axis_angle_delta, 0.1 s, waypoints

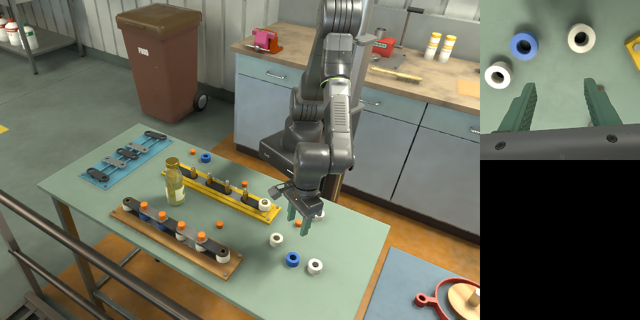R 438 323 952, 0 -1 -100, -21 -98 1, 50. Base. Camera 1015 736 1689, -52 -60 -61, -77 64 3

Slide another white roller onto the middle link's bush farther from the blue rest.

position: 0.9 5.1 -0.7; rotation: 0.65 -0.27 0.71 0.7
base: 0.0 -0.1 0.0
